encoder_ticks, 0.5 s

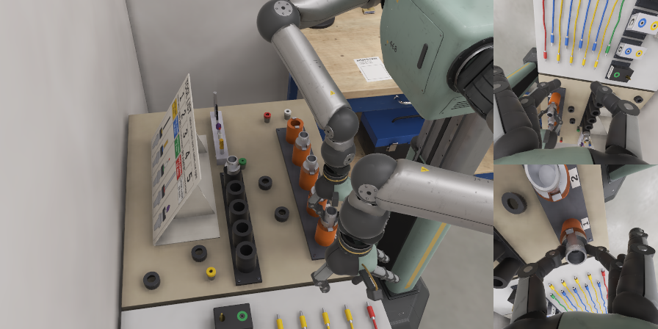R joints 89 -14 -112 97 -65 -1 39, 315 140 988, -7 3 -100, -94 32 7, 24, tips 0 -22 144, 23 85 142, 0 19 146, -23 78 145. L joints 121 73 -122 120 -84 7 -46, 416 398 1134, -1 -1 -100, 100 0 -1, 46, tips 0 33 145, 23 -102 129, 0 -31 146, -23 -102 129. Torso joints 907. Base. Camera 706 761 1951, -17 -65 -74, -97 24 1
3063,1894,772,3157,1309,2038,2493,24,0,-22,144,23,85,142,0,19,146,-23,78,145,3428,2882,659,3414,1089,2127,1529,46,0,33,145,23,-102,129,0,-31,146,-23,-102,129,907,0,0,2048

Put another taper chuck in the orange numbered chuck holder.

3049,1890,757,3143,1319,2028,2483,9,0,3,133,23,86,142,0,-16,127,-23,78,145,3427,2882,658,3411,1090,2127,1526,46,0,32,145,23,-102,130,0,-32,146,-23,-102,129,906,0,0,2048
